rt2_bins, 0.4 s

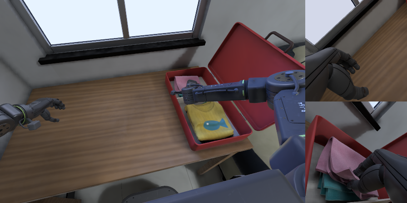R 592 -321 57, 29 -19 -94, 80 -50 34, 1, tips 12 28 106, 17 42 106, 1 42 107, -11 39 102, -24 40 92. L 484 283 174, 15 -13 -98, -95 25 -18, 39, tips 12 -13 105, 18 -65 105, 3 -65 106, -11 -65 102, -23 -67 92. Base. Head -12 52. Camera 127 -15 619, 60 -13 -79, -21 -98 0

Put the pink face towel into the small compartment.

0 130 129 133 130 130 128 255 128 128 128 128 128 128 128 128 128 128 128 128 128 128 128 128 128 128 128 128 128 131 128 128 128 128 128 128 128 128 128 128 128 128 128 128 128 128 128 128 128 128
